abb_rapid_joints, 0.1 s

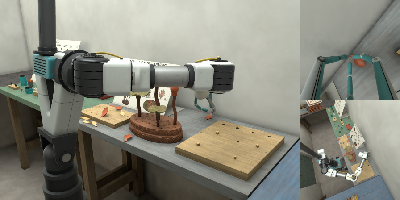R joints 92 35 -93 81 -120 52 44, 799 -89 45, 62 14 -77, -75 -17 -64, 21, tips 0 -17 199, 15 8 200, -15 8 199. Torso joints 248. Base. Camera -327 -885 543, 63 71 -31, 74 -67 -4
MoveAbsJ [92.4,35.1,-92.9,80.7,-119.9,51.9,44.0], vmax, fine, tool0;
g_MoveTo 21.4;
Set_thumb [0.0,-17.4,199.3];
Set_index [14.8,8.0,199.8];
Set_middle [-14.9,8.3,199.1];
Set_torso [248.0];
Set_base [0.0,0.0,0.0];

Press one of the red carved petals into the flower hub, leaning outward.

MoveAbsJ [92.1,35.5,-92.9,81.5,-121.6,50.8,45.0], vmax, fine, tool0;
g_MoveTo 22.0;
Set_index [15.4,8.3,199.8];
Set_middle [-15.4,8.4,199.3];
